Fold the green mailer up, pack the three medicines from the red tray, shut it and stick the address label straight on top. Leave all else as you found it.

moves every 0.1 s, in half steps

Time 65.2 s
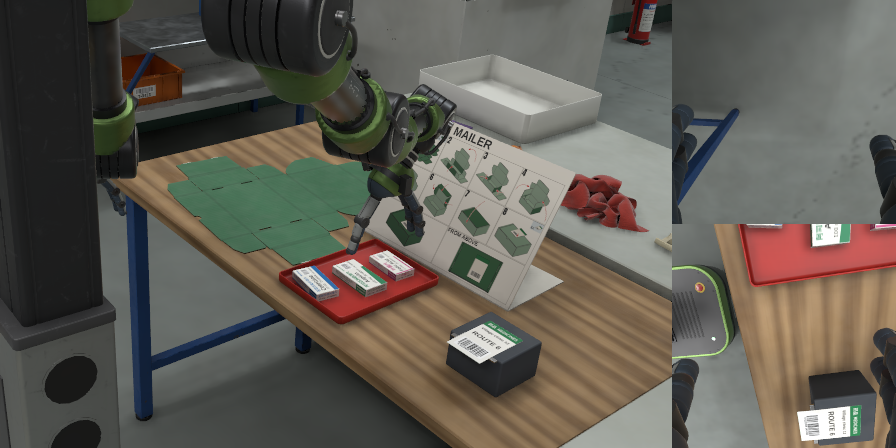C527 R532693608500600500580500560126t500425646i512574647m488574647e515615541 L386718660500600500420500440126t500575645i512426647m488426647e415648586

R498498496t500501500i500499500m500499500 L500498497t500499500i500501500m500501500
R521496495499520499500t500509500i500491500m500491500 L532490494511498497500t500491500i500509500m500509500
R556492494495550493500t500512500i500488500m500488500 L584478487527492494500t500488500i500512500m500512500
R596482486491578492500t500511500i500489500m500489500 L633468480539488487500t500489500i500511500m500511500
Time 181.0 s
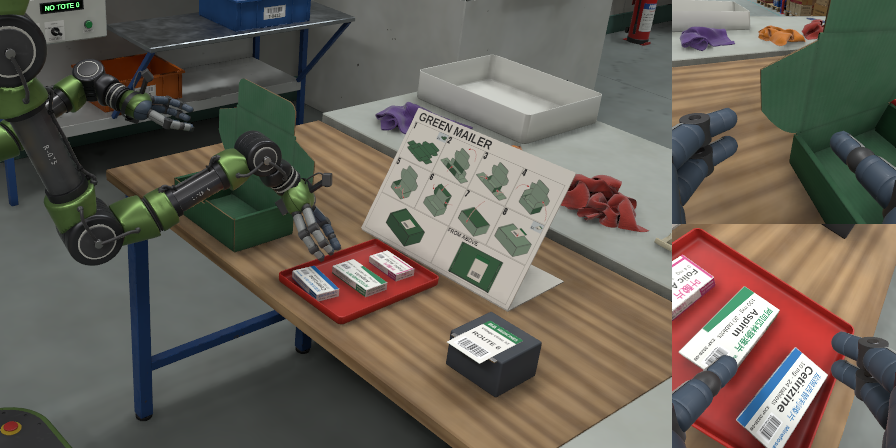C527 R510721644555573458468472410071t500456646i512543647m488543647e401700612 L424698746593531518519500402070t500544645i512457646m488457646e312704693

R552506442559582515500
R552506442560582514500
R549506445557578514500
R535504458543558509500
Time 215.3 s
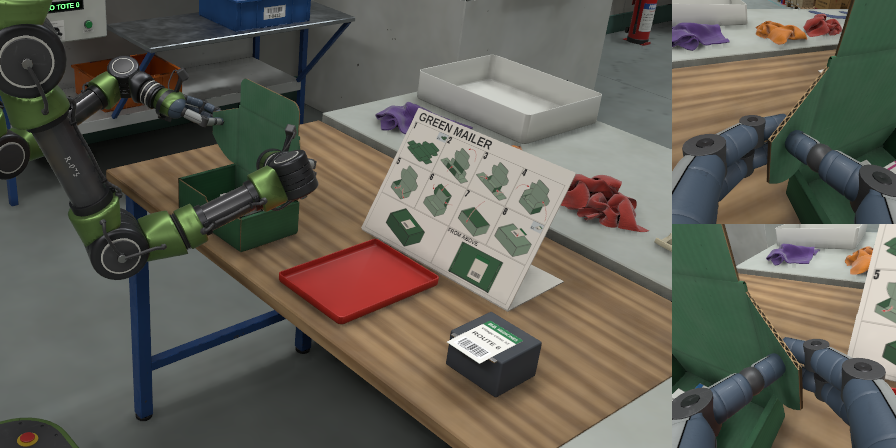C527 R492697689537537586592500461000t500493641i512504645m488510644e412701600 L442697748591536521523500403000t500509641i512497645m488491644e331702692

R472498499484556509500 L487498470494442516500
R472498502485556511500 L491498468492440517500
R473498503484558512500 L494498468491440516500m500518490
R471496506485556514500t500521489m500480490 L497498465491442516500
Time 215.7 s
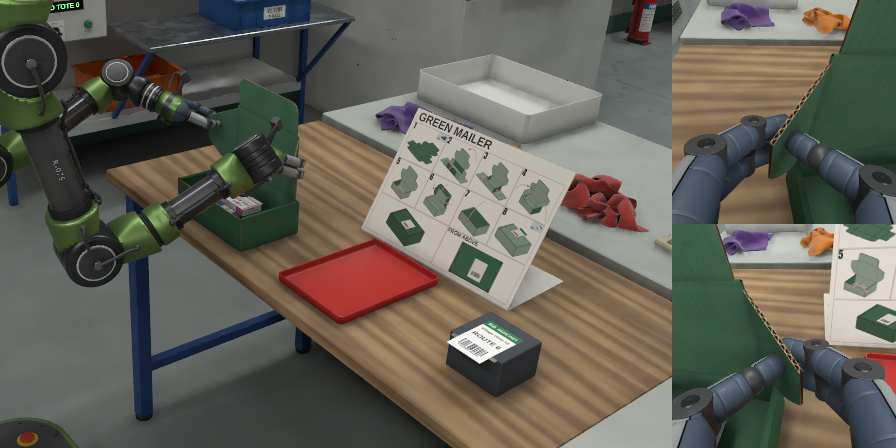C527 R488697689556546569577500436000t500492641i512504645m488511645e401703598 L441697743577545545550500414000t500510641i512497644m488491645e327704683

R466496508485548514500 L499498462489448515500
R462496512489538512500 L502496459489456515500
R460498518 L507496456491468510500
R459500522497514503500t500520489m500480488 L513498453t500479489i500522487m500520489
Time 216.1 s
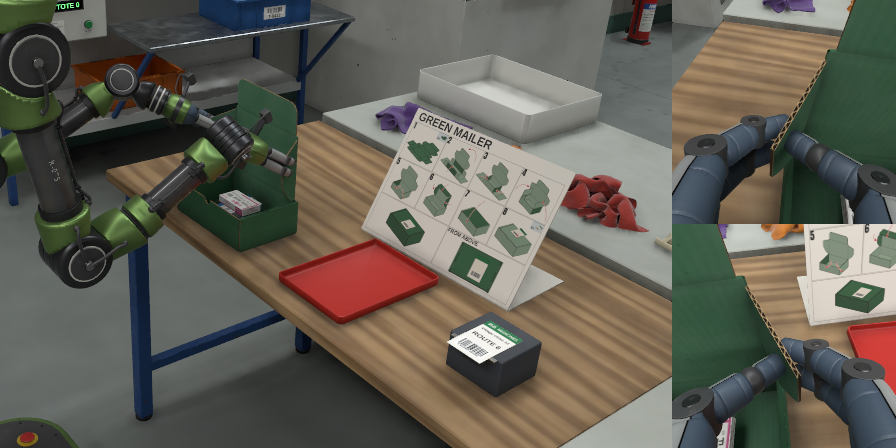C527 R483697690567553552561500421000t500493641i512504645m488510645e396704598 L441697738561553559570500428000t500508641i512497644m488491645e326704680

R457504521501506499500 L514502451499490501500
R458510511507502493500 L509508454504496496500
R457518497511500488500i500475485m500483491 L495516458508500488500i500523486m500516491
R460526485516498485500 L482524463513502482500
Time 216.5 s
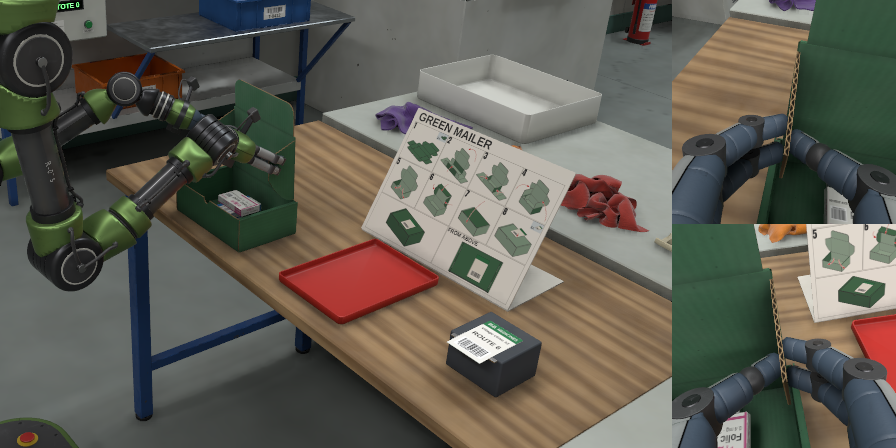C527 R478698692570550551559501419000t500492642i512505645m488507643e392705595 L443698732559551563573499432000t500509642i512496645m488495643e325705678

R461532478518496483500i500474484m500486492 L473530465516502479500i500525486m500513493
R463538475519496482500 L470536468517502478500
R466542475517496481500 L471540469517504478500
R469544478517496481500 L472544472516504479500
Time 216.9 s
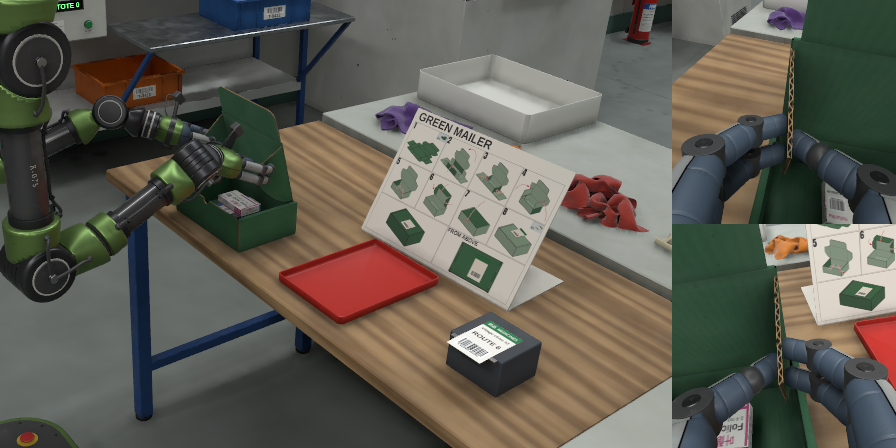C527 R473702688574538556559503420000t500492643i512505645m488506643e382706586 L439702728564538566573497431000t500510642i512496645m488495643e313706673

R472548477516494479500 L472546475517506481500
R476550479513492479500 L472550477519508482500
R479552478512490478500 L473552482520512486500
R483554480509488478500 L475554486522512487500
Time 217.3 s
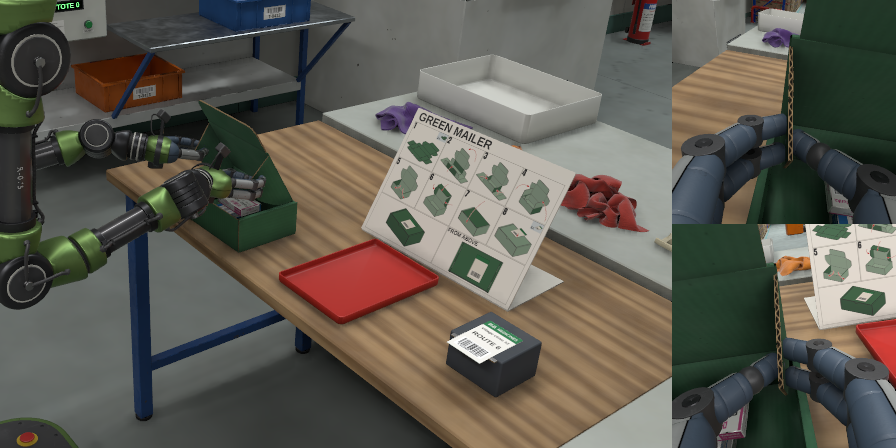C527 R469708685576524561562503422000t500492643i512505644m488506643e375705579 L435708724570524567570496429000t500510643i512496645m488496643e304705669

R488556481509490478500 L478556488521510489500t500477486i500525485m500511494
R492550485506492481500 L481550494518508489500
R494538492505494488500 L487538496
hold
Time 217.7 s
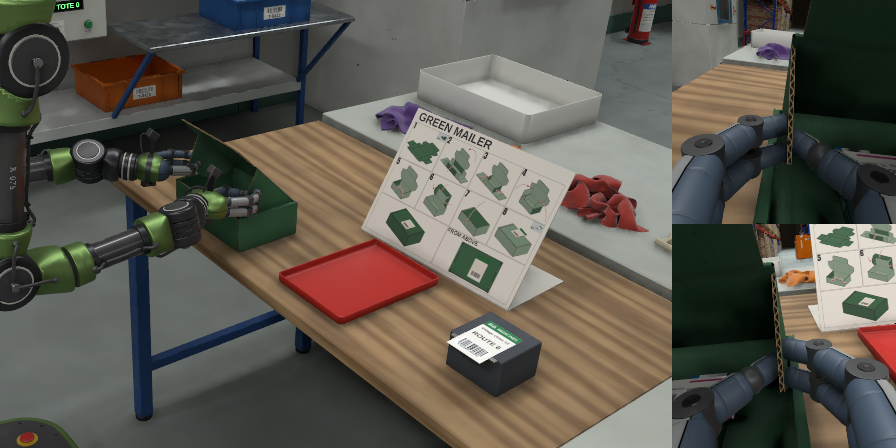C527 R468714682575513565565501424000t500492643i512505644m488506643e372704577 L432715723574513566567499426000t500510643i512496644m488496643e299704667

R499512499500498497500
L500506497501502501500
hold
L501504499
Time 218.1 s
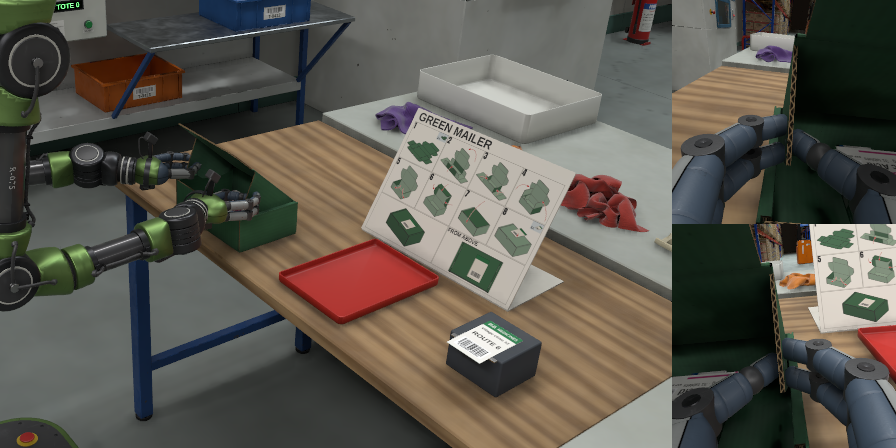C527 R468715682575511565566500425000t500492643i512505644m488506643e371704577 L431716723574512566567499425000t500510643i512496644m488496643e299704667

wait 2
Lt500485493i500516493m500506497
Lt500497499i500503499m500501500
Lt500501500i500499500m500499500
Lt500502500i500498500m500498500
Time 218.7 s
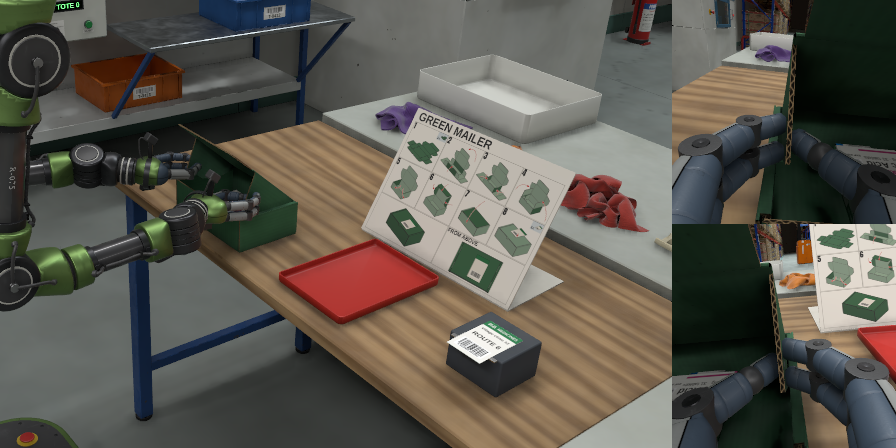C527 R468715682575511565566500425000t500492643i512505644m488506643e371704577 L431716723574512566566500425000t500511643i512494645m488494644e299704667

Lt500504500i500498500m500497500
Lt500507500i500492500m500492500
Lt500517502i500478501m500479502
Lt500525502i500470500m500469501
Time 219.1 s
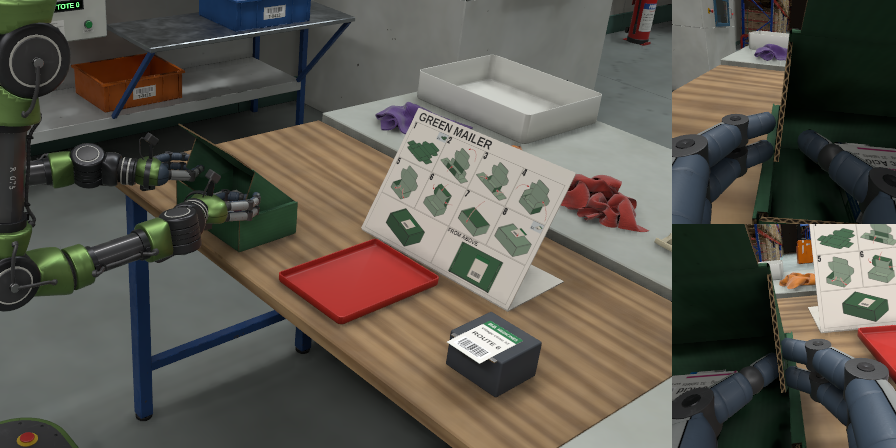C527 R468715682575512565566500425000t500491643i512505644m488506643e371704577 L432716723574512566566500425025t500523644i512480646m488481645e299704667

Lt500529502i500466500m500463500
Lt500523501i500476500m500475500
Lt500512500i500487500m500487500
Lt500505500m500497501
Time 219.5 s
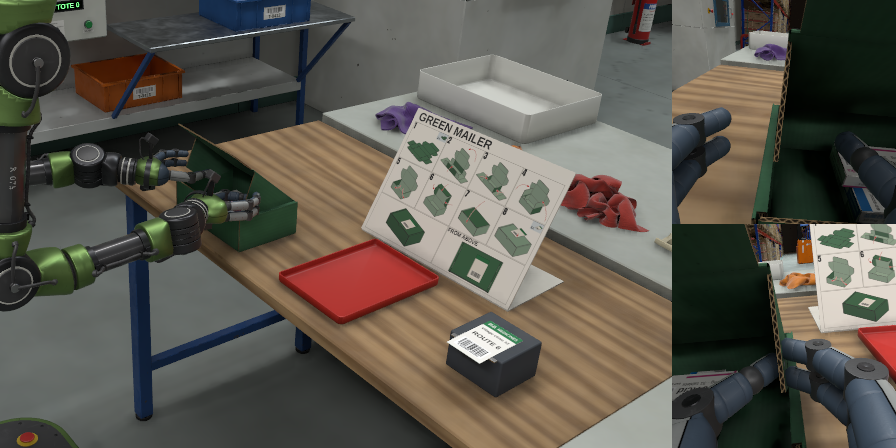C527 R468715682575512565566500425000t500491643i512505644m488506643e371704577 L432716723574512566566500425080t500549646i512452646m488451646e299704667

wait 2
Rt500522487i500475486m500488493 L493494496
L481484485
L466470475
L451460467503500500500
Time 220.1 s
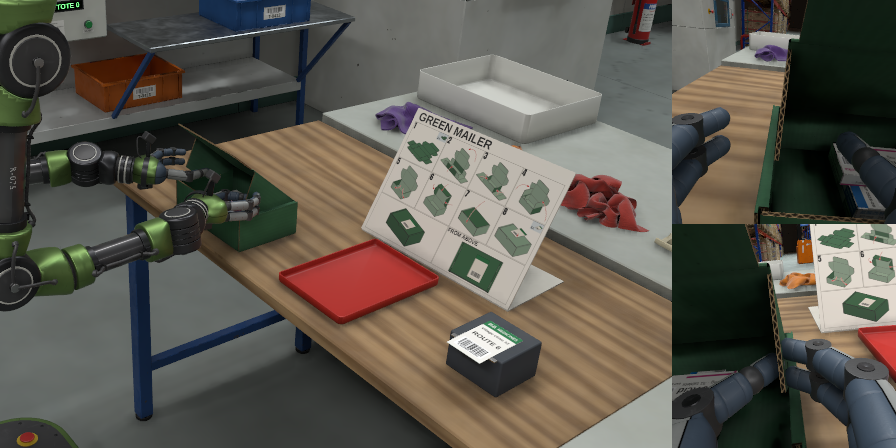C527 R468715682575512565566500425000t500492643i512505644m488506643e371704577 L430715721574512566566500425080t500549646i512452646m488452647e297704666

L445456472510504501500
L446468492527512503500
L449480518545522503500
L450488544565532502500
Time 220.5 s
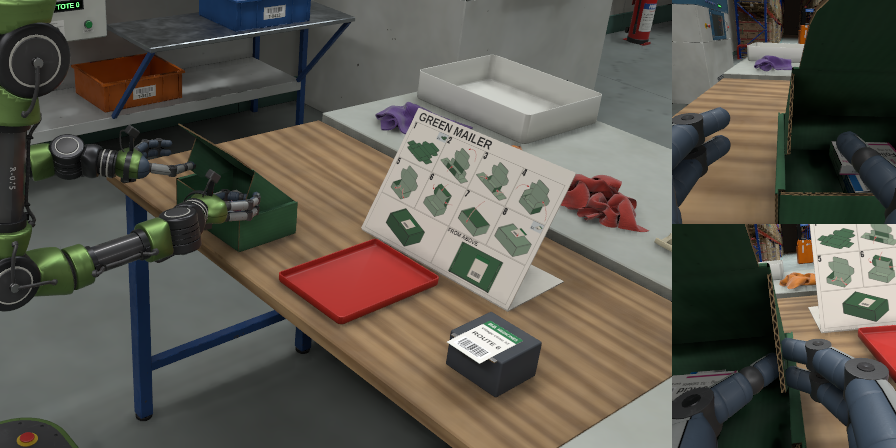C527 R468715682575512565566500425000t500492643i512505644m488506643e371704577 L422709719577507563562509422080t500549646i512452646m488452647e289702662

L452488559578538500500
L458488567585544498500
L469486571588548498500
L480488573589550499500
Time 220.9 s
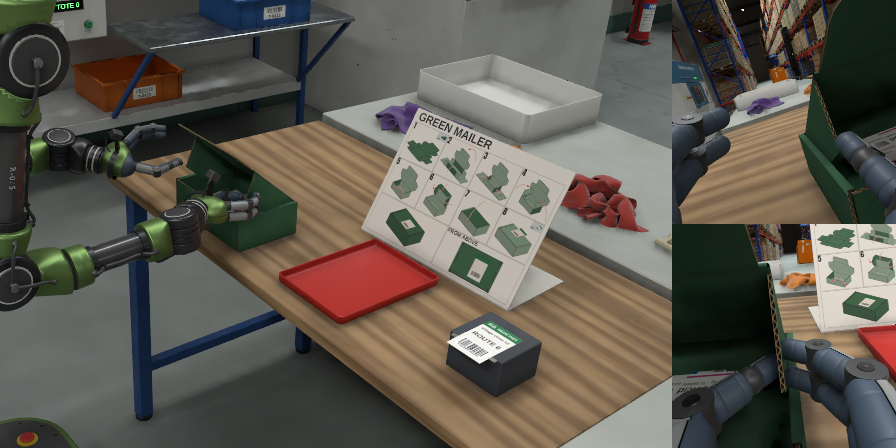C527 R468715682575512565566500425000t500492643i512505644m488506643e371704577 L416707728589485543545542422080t500549646i512452646m488452647e298703657

L491488573591550501500
L500490569591550504500
L507490568591550504500
L516488566588550504500
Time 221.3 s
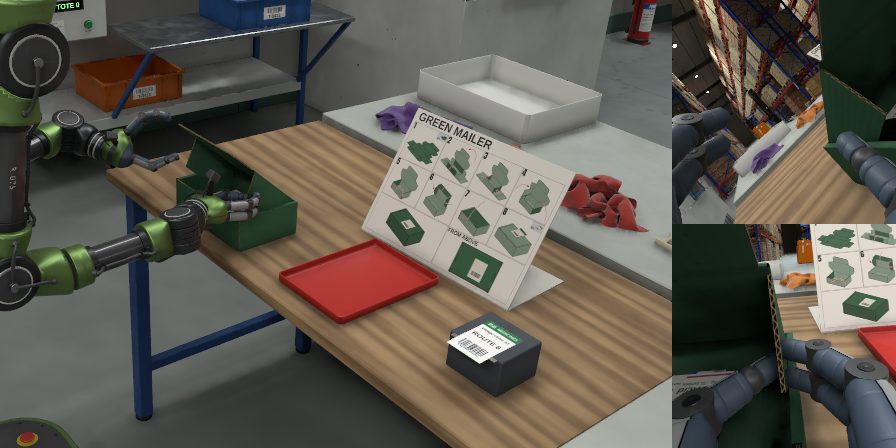C527 R468715682575512565566500425000t500492643i512505644m488506643e371704577 L415706738596474508526577441080t500549646i512452646m488452647e312706670

L528488562588552504500
L545490554588554504500
L562490545587556505500
L580492531585558504500
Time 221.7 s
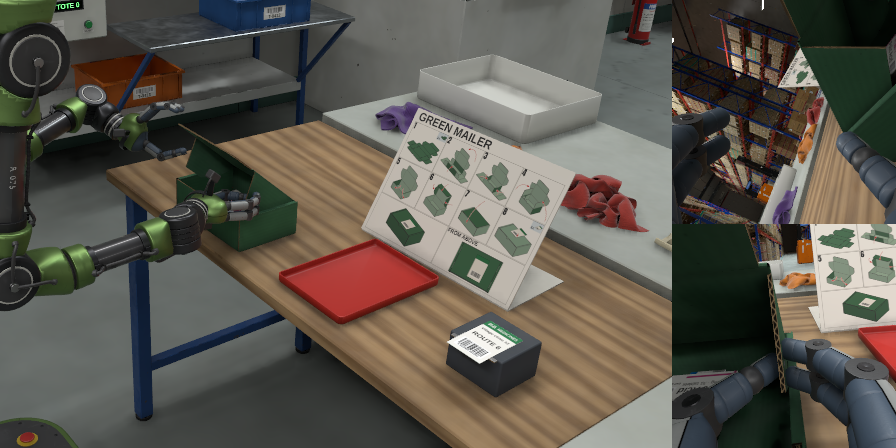C527 R468715682575512565566500425000t500492643i512505644m488506643e371704577 L421704746594481471512597477080t500549646i512452646m488452647e324703691

L592492520585558504500
L600494514584558505500
L603494511584560505500
L605494508581562505500
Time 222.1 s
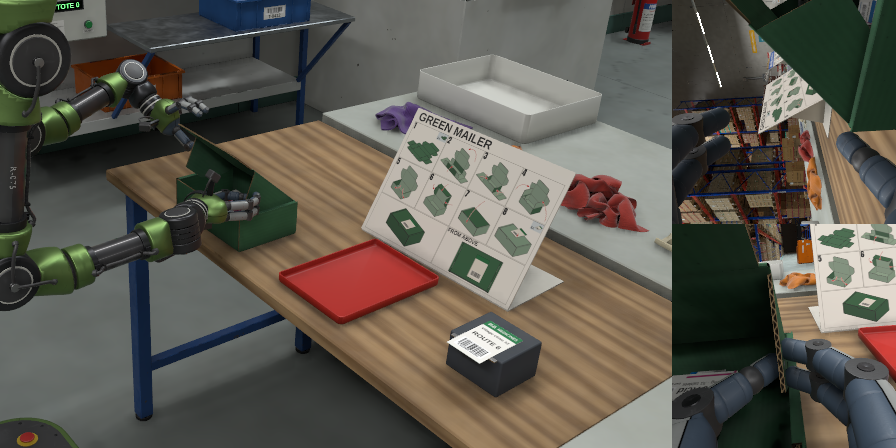C527 R468715682575512565566500425000t500492643i512505644m488506643e371704577 L435704749580504440509598518080t500549646i512452646m488452647e339694709

L606496501580564504500
L611504484575568506500
L608518457566568511500
L596538420548568516500
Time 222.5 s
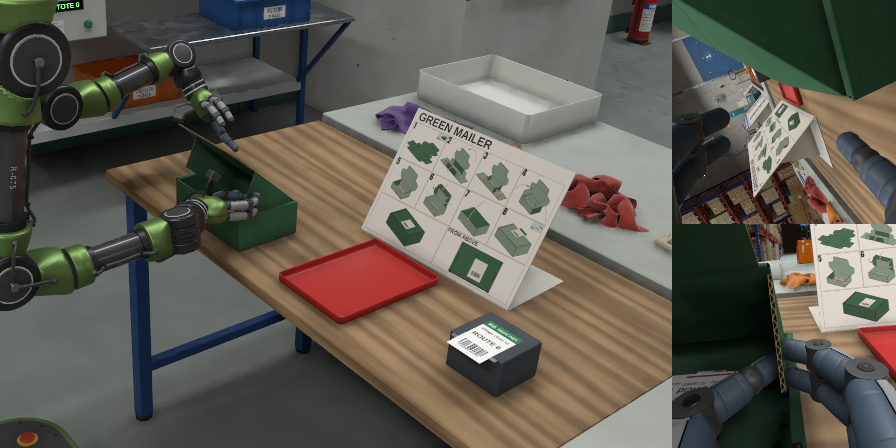C527 R468715682575512565566500425000t500492643i512505644m488506643e371704577 L451706748554533423518585550080t500549646i512452646m488452647e358680719

L576550397528558520500
L550550402515540516500
L528542421506522511500
L512534438
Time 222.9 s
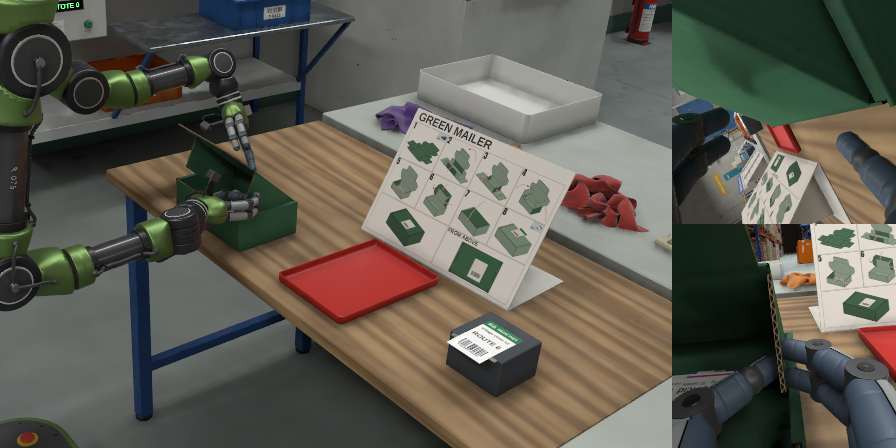C527 R468715682575512565566500425000t500492643i512505644m488506643e371704577 L461714734530547417524580554080t500549646i512452646m488452647e371671717

L506528452
L501518469
hold
hold
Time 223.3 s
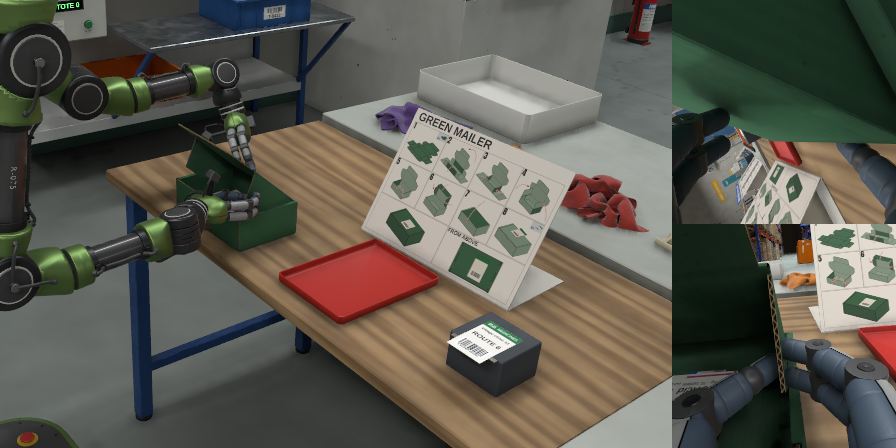C527 R468715682575512565566500425000t500492643i512505644m488506643e371704577 L462717728529547417524580554080t500549646i512452646m488452647e371673714

R499502501 Li500500501
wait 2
Rt500514493i500485493m500492496 L497502497501500496500
Rt500502499i500497499m500499499 L496502499503502494500i500501500
Rt500499500i500501500m500501500
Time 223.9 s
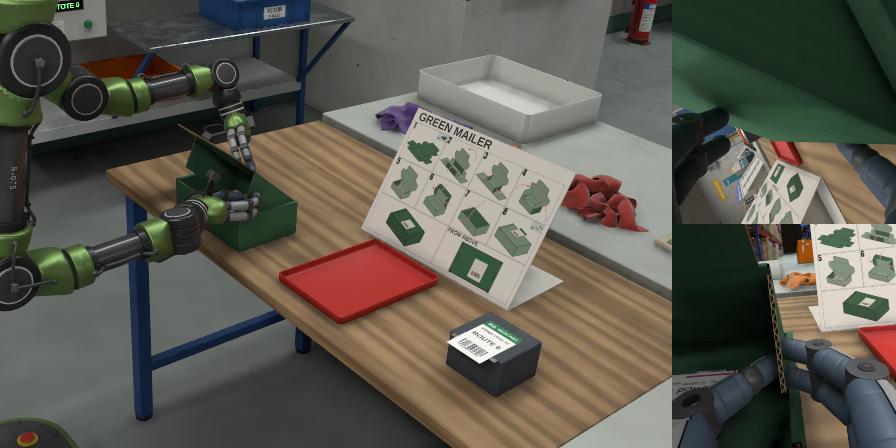C527 R468716682575512565566500425000t500491643i512505644m488507643e371704577 L462717728529547417525580554081t500549646i512451647m488452647e371674714

R496498499t500498500i500502500m500502500
R485486487t500497500i500503500m500503500 L497502500
R470470473 L497502500501500499500i500503501
R457456461
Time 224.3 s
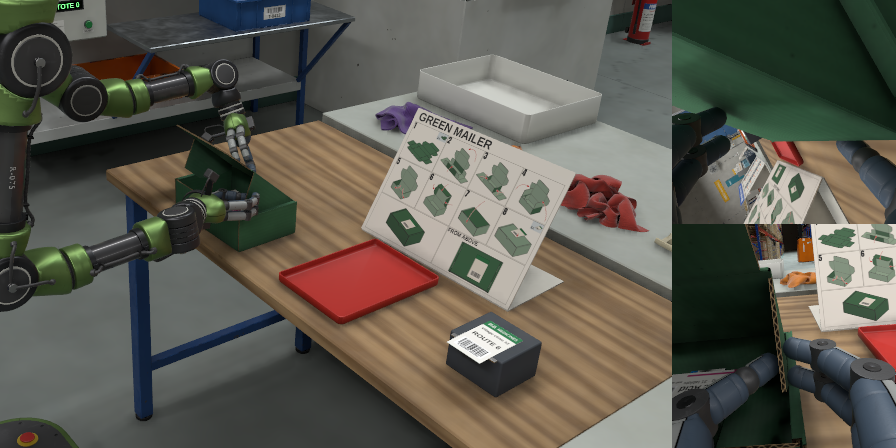C527 R466714681575512565566500425004t500488643i512508645m488510643e370704576 L462718728529547417526580554082t500549646i512449647m488452647e371674714

R448448456499500499500t500498501i500506501m500503502 Li500505501
R438444458488498487500t500497501i500507501m500504502
R429442463474498472500t500496502m500505503 Li500506500
R416442471458496454500i500504501m500504502
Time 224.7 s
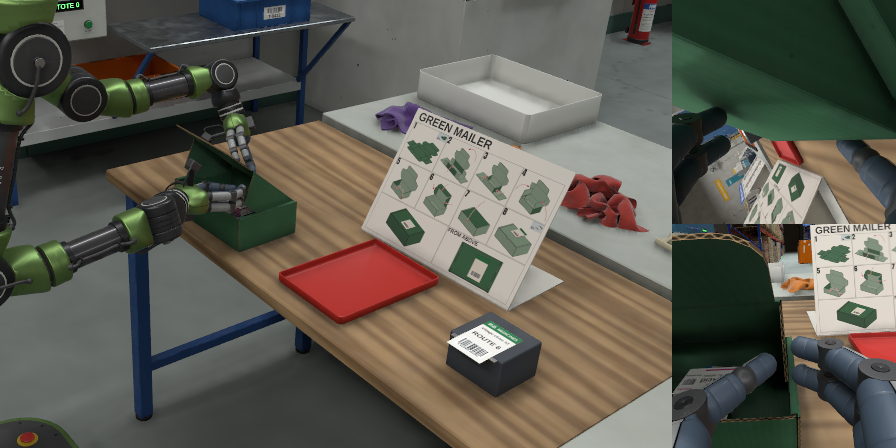C527 R458707674575512565566493425012t500485644i512514646m488513645e362701569 L462717728529547417526580554081t500549646i512450647m488452647e371674714

R411442477446496441500t500497501m500503501 Li500506500
R408442482441494434500 Li500507500
R412440488441494431500
R421436499442494430500m500501500 Li500507499
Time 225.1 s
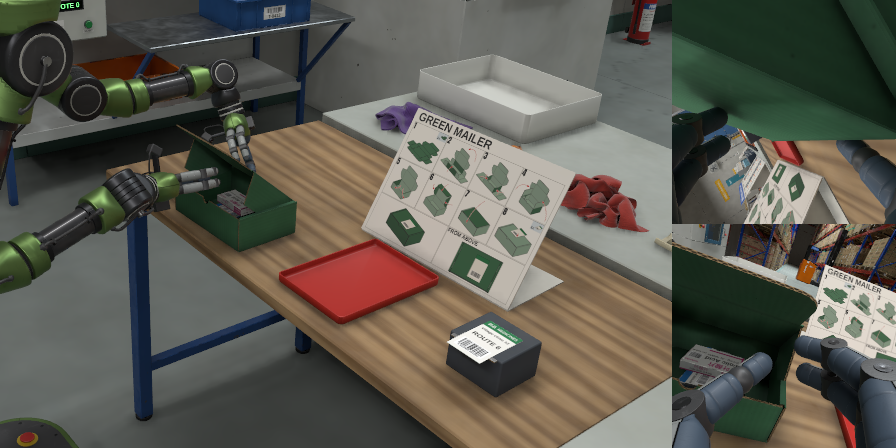C527 R444698671576506565560452435017t500482645i512516646m488516646e359697556 L462717728529547417526580554081t500549646i512450647m488452647e371674714

R430432512444496428500 Li500507499
R441424530443498425500
R449418542442500421500 Li500507500
R452410554443502417500
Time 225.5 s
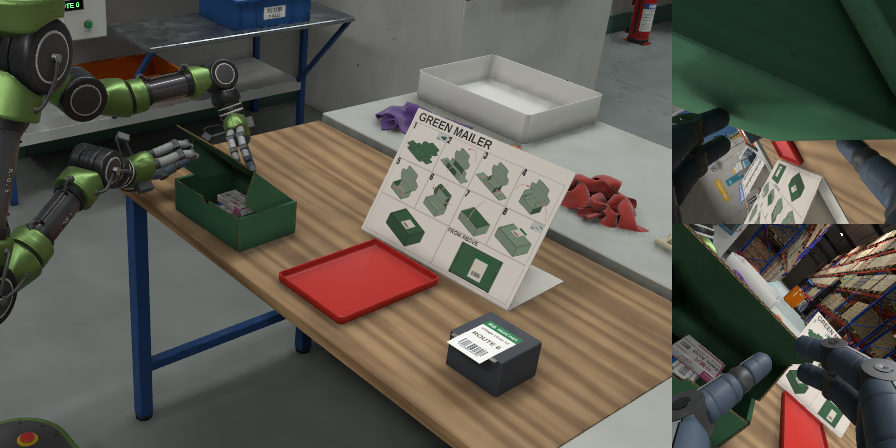C527 R434688675574497567536417457017t500482645i512516646m488517646e372697551 L462717728529547417526580554080t500549646i512452646m488452647e371674714

R458406565444506415500
R479410589453512423500
R502420606462518434500 Li500506501
R511444590475516456500
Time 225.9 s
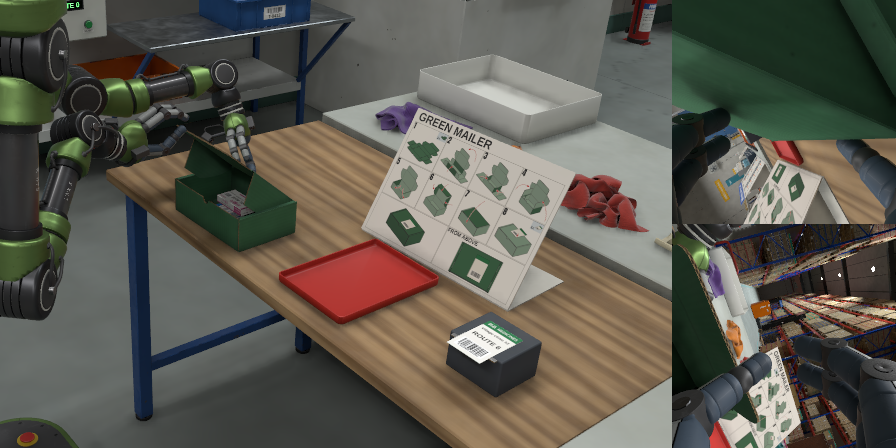C527 R430674687573483567496402480017t500482645i512516646m488517646e383704569 L462717728529547417526580554080t500549646i512453646m488452647e371674714

hold
hold
hold
hold
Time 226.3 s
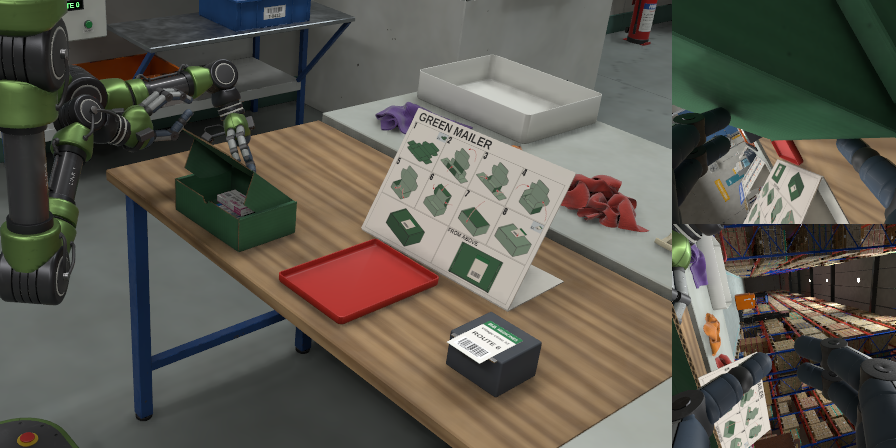C527 R431670694574480564485402487017t500482645i512516646m488517646e384705580 L462717728529547417526580554080t500549646i512453647m488452647e371674714

L497500497i500505500
R500500500
hold
R500500500 Li500504500
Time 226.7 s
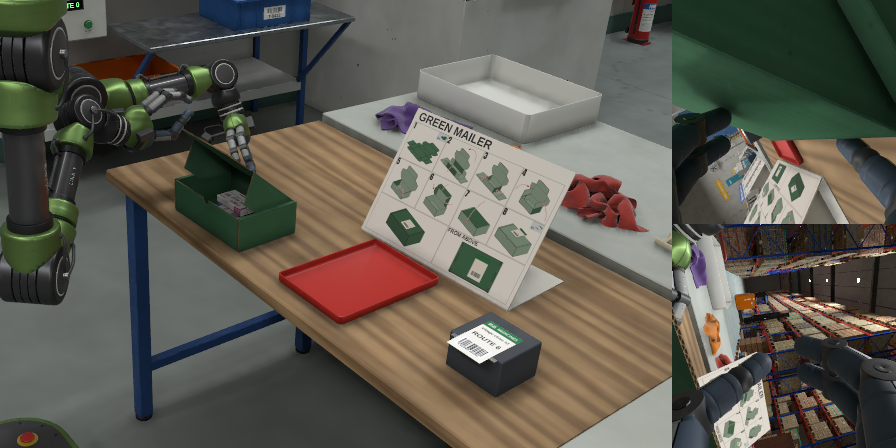C527 R431670694574480564485402487017t500482645i512516646m488517646e384705580 L462717728529547417526580554080t500549646i512453647m488452647e371674714

hold
hold
R515516511
R528532523500498500500 Li500503500
R534546528
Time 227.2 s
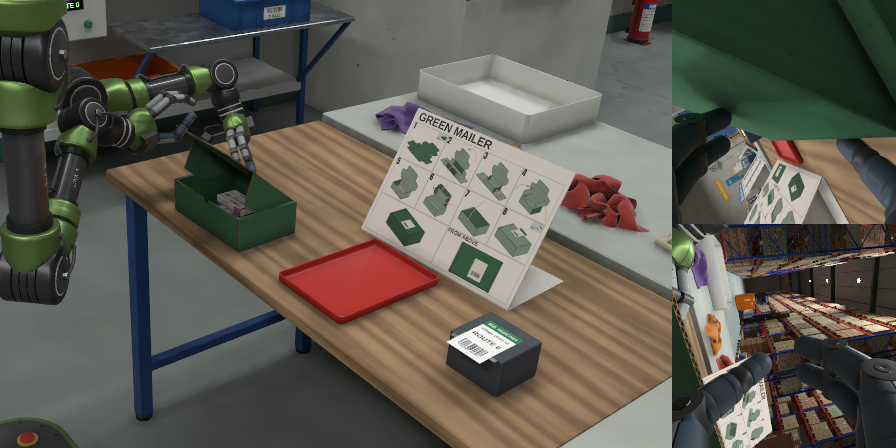C527 R433672696574480565485402486017t500482645i512516646m488517646e384705580 L462717728529547417526580554080t500549646i512453647m488452647e371674714

R530550524
R518552513
R504552504 Li500503500
R497554495501500499500t500498501 Li500502500
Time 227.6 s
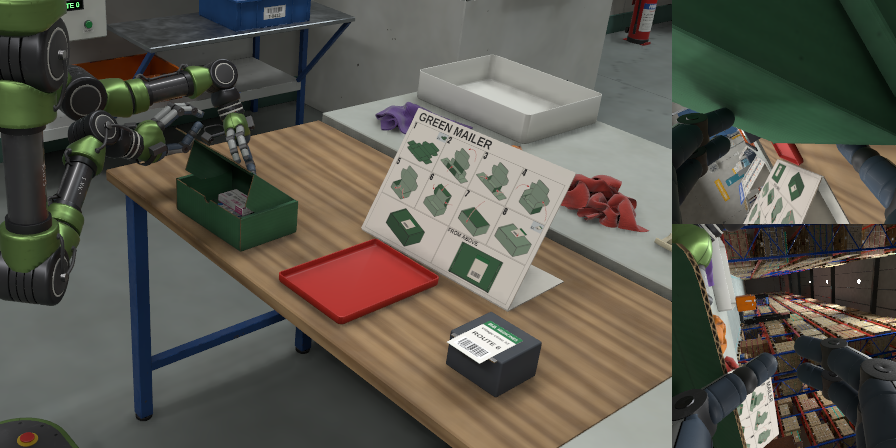C527 R436680698573480565485402486013t500487644i512516646m488517646e383705580 L462717728529547417526580554079t500549646i512456646m488452647e371674714

R494556492503500497500t500495502
R490556491505500494500t500493502 Li500498500
R488558492508500491500t500490503 Lt500498500
R491558495509500490500t500487504 Lt500497500i500497500
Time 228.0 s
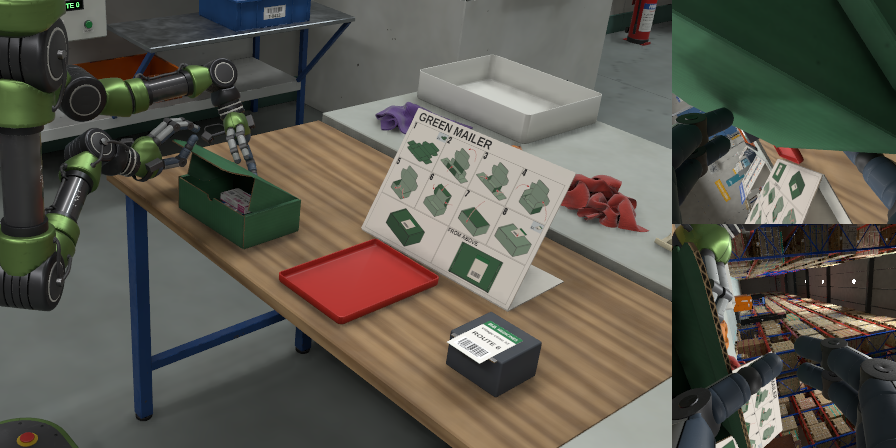C527 R434688696573476564482403484009t500490643i512516646m488517646e383705575 L462717728530548417527579555082t500553645i512454647m488452647e371674714

R496560499508498488500t500485504 Lt500496500
R504558504t500484504 Lt500494500i500498500
R512558511505500494500t500483504 Lt500492501
R518552516t500485504 Lt500491501
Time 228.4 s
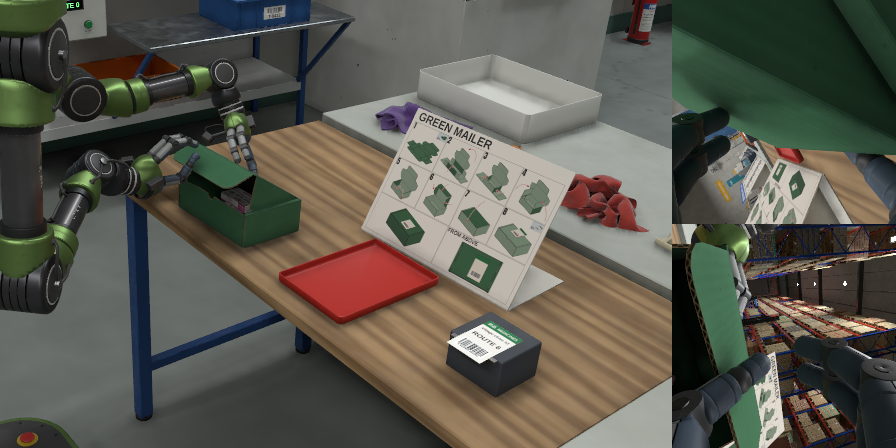C527 R434697697571472564479404482021t500479646i512516646m488517646e383704572 L462717728530548417528579555082t500551645i512452647m488452647e371674714

R521546519t500489503 Lt500492501
R522542520500500500500t500494502
R524540521497500503500t500498500
R528536523495500506500t500501500
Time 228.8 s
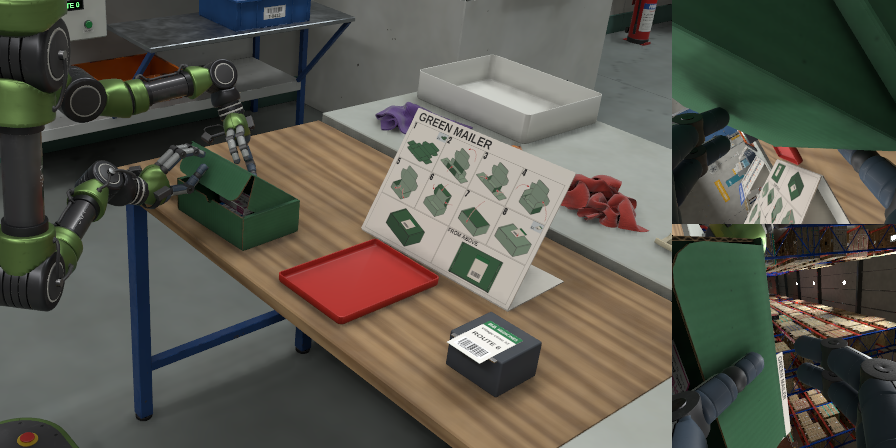C527 R438703700572472564479404482022t500477647i512516646m488517646e382705575 L462718728530548417527579555080t500549646i512452647m488452647e370674714

R530530524495500506500t500499500
R524520521t500499501 Lt500496500
R515512513497500503500
hold
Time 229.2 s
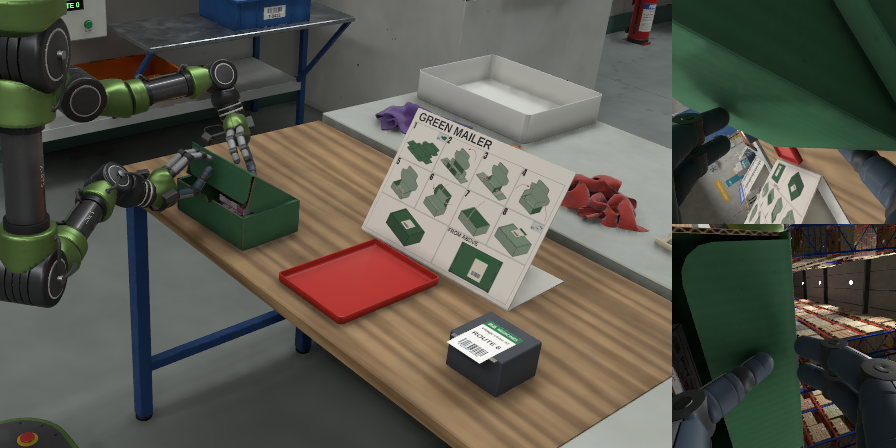C527 R441706703572475565481403483016t500483645i512516646m488517646e383705579 L462718728530548417527579555080t500549646i512452647m488452647e370674714

hold
Rt500493502
Rt500492502
R503502500 L498500496499500499500t500496500
R501510499497498503500 L496502499501500496500
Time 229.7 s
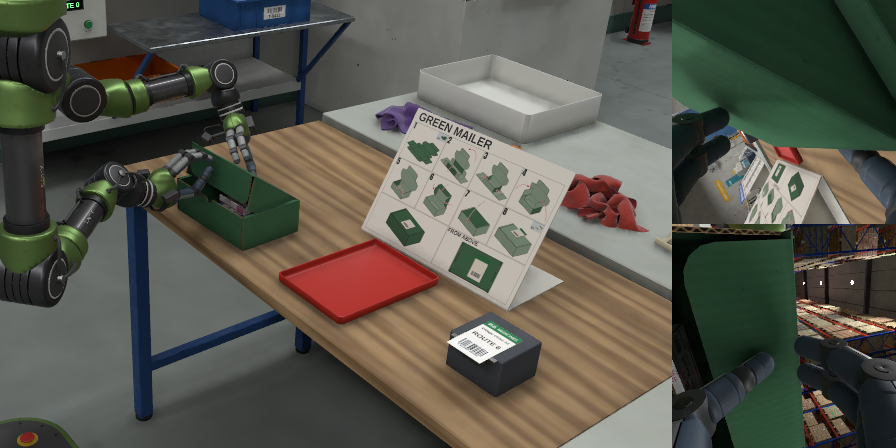C527 R441707703572476565482403484016t500484645i512516646m488517646e383705579 L462718728530548417527579555080t500549645i512452647m488452647e370674714

R498520496496496504500t500491502 L496506502504500490500
R495528493495496506500 L494510500505502486500t500497500
R494530492 L493514499506506481500
R492532491 L491516498507510480500
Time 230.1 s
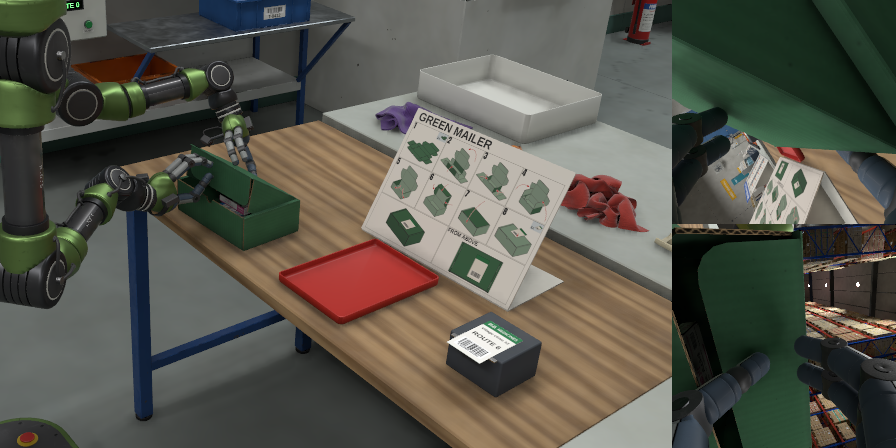C527 R440710702572479567484402485019t500480646i512516646m488517646e382705578 L461719729532548418532576557078t500546645i512450646m488452647e368677713

R491530492 L493518496507512480500t500500501i500502500
R493522493t500496501 L493516496506510484500i500503500
Rt500498501 Lt500501500i500504500
Lt500502500i500506501
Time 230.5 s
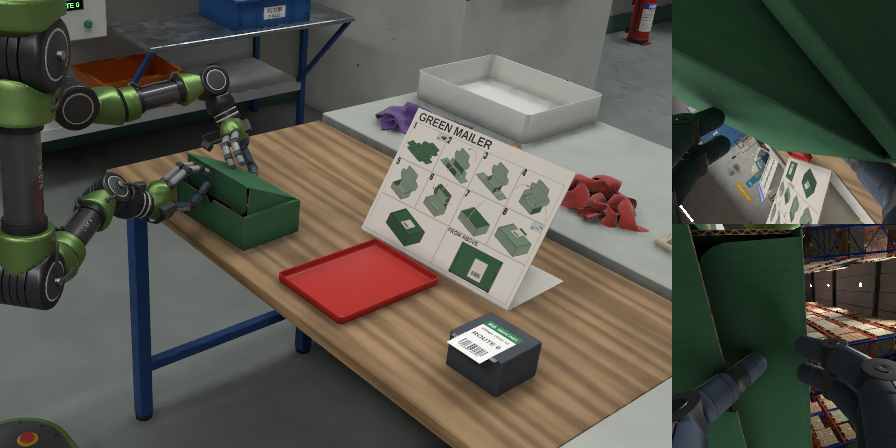C527 R439714701572480567485402486021t500478646i512516646m488517646e382705576 L461720728532547418541571557079t500547646i512448646m488452647e367679712

Rt500499501
Rt500500501 Lt500502500i500507501
R500498500 Li500508500
R497496497t500496500i500505500m500504500 Li500509500
R484494485
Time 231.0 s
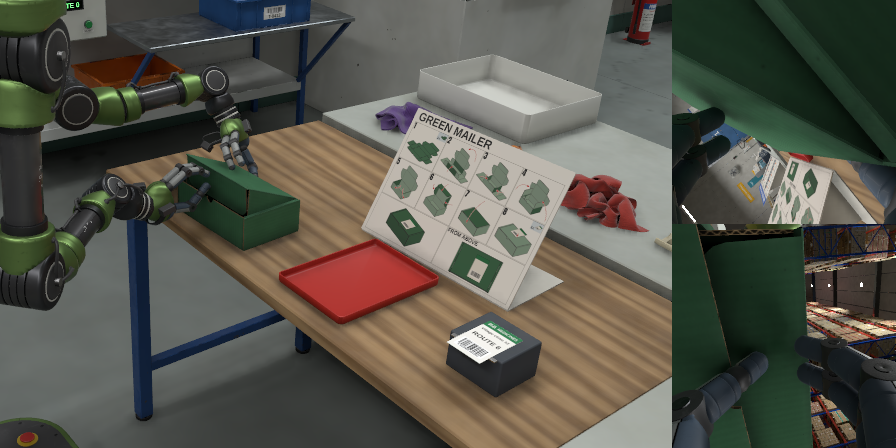C527 R439714701572480567485402486021t500479647i512517646m488517646e382705576 L461721728532547418542571557082t500549646i512449646m488452647e366679712

R471490469t500496499 Li500510500
R479486446496502499500 L493508499504504490500i500510500
R497478425492506500500 L493516499508508483500i500511500
R534472402485510502500t500502499 L490524496511512472500
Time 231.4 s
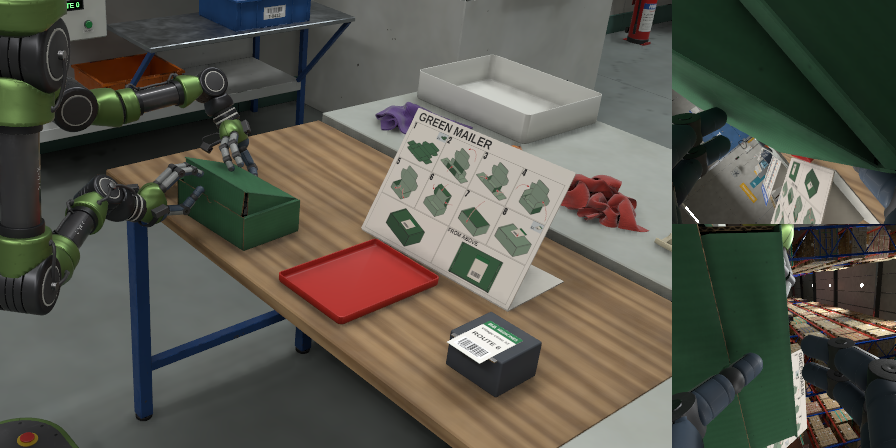C527 R436713695572481567485402488029t500475646i512521646m488521646e382704570 L461721728532547418545569557081t500549646i512450646m488452647e365680712

R567466383480514504500 L490526496512516468500i500511500
R591462372482520505500t500503500 L489524498512518468500
R602464366485526505500 L490520499513516471500
R604470365489532503500 L492514500
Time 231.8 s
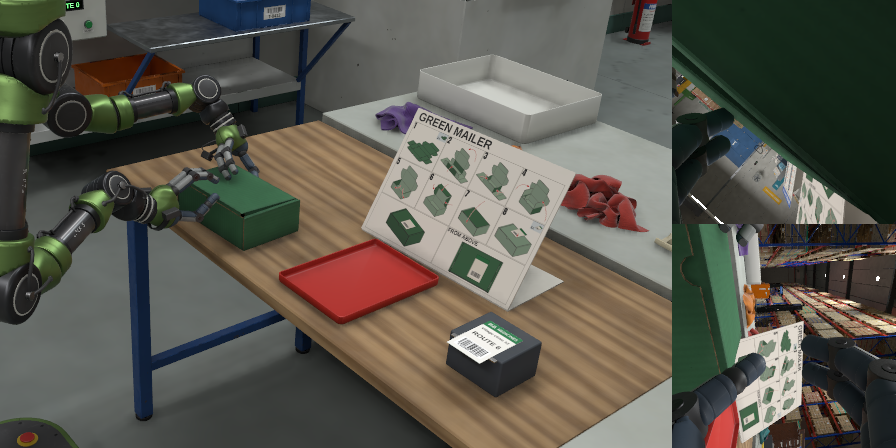C527 R449708677578489562487401499026t500478645i512521646m488521646e375701560 L459725728533547418559558556078t500549646i512455646m488452647e363682711

R606478364489536503500 L494508500506506487500i500505500
R607488362490538505500 Li500504501
R606496361489538506500 L494506500i500503501
R606502361486536509500
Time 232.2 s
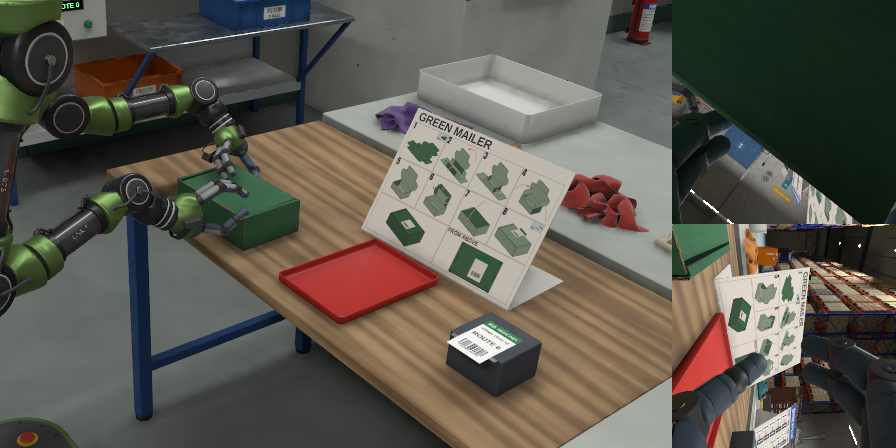C527 R466706656588494547490401506026t500478646i512521646m488521646e365699561 L459725728533547418563554556078t500549646i512455647m488452647e362683710

R606506361484536512500 Li500503500
R608510361480544517500 Li500503500
R607512362476550521500 Li500502500
R604510365477542528500
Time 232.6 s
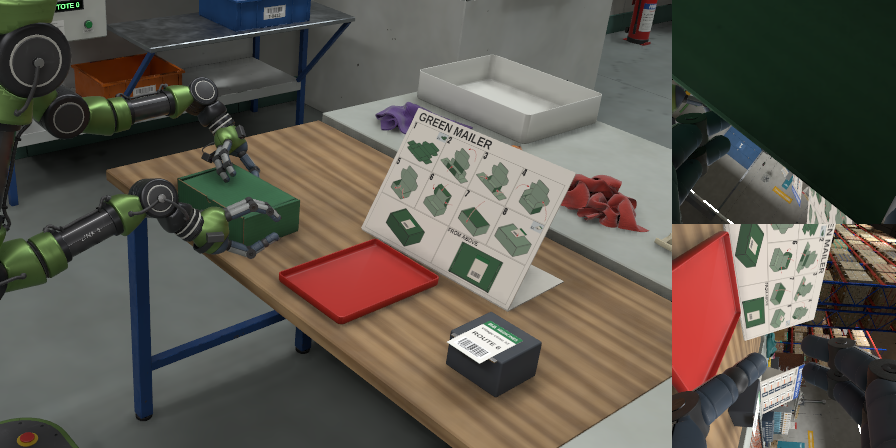C527 R482707635596504528499402517026t500478646i512521646m488521646e361701570 L459725728533547418563553556079t500549646i512454647m488452647e362683710

R602510368482526532500 Li500502500
R600512370494504522500 Li500502500
R599512368503488508500 Li500502500
R600512364504486498500
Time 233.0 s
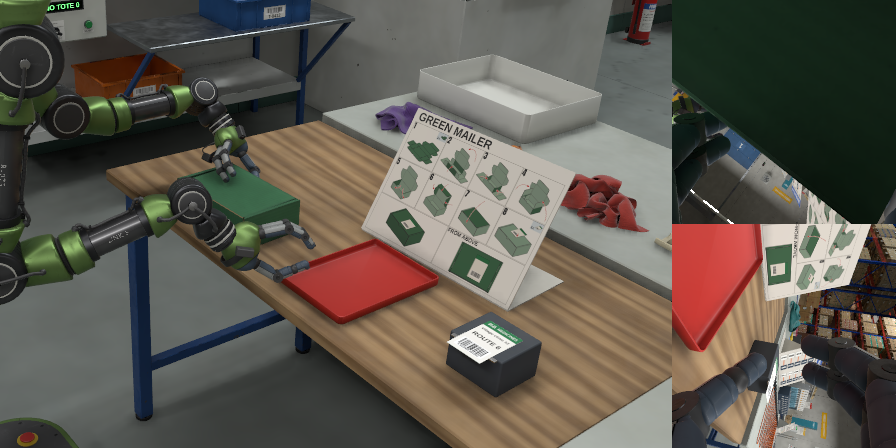C527 R498710616596518520513404523026t500478646i512521646m488521646e367704582 L459725728533547418563553556079t500549646i512453647m488452647e362683710

R603510358503490497500 Li500502500
R605510355499492499500
R608512355497492503500
R610512354499488504500
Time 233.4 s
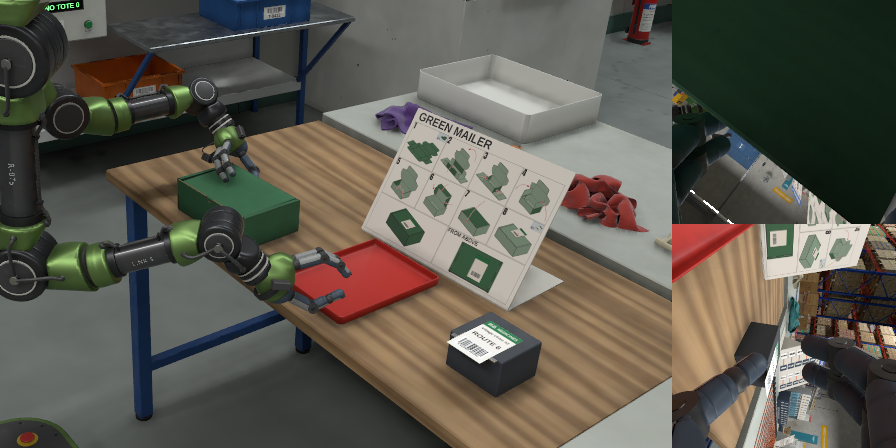C527 R515712595595517526511403523026t500478646i512521646m488521646e380705588 L459725728533547418563553556080t500549646i512452647m488452647e361683710

R607512354499484507500 Li500502500
R607512354502480507500 Li500502500
R608512355503478508500
R613512359506478511500
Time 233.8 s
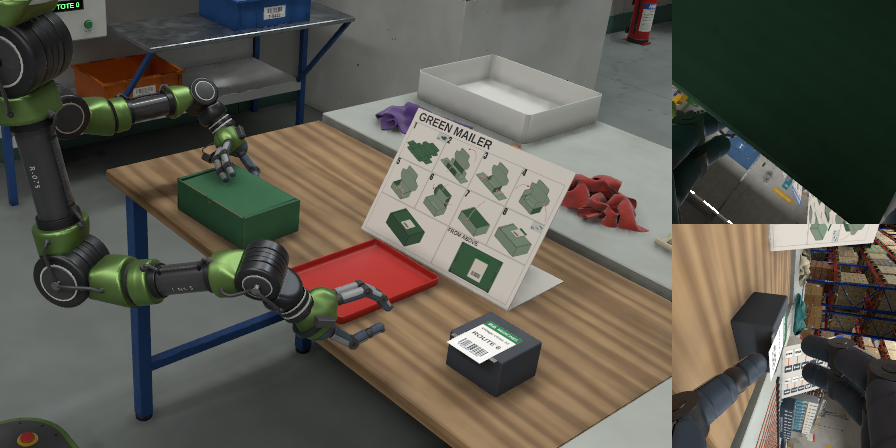C527 R532715574591520536512404524026t500478646i512521646m488521646e402704582 L459726728533547418563553556080t500549646i512452646m488452647e361683710

R615514369509476514500
R611516409515468516500
R604518453521458519500
R577514489521460516500
